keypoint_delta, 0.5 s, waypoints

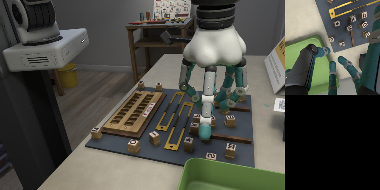R 117 225 397, 3 100 6, 100 -2 -5, 28, tips 0 -22 146, 113 -37 129, 13 18 147, -12 18 146, -110 -36 132. Base. Camera 408, -4 45 89, 100 10 0

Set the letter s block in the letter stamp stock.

R501617504504500500495500501t500501500i500500500m499501500r500500500l496499496
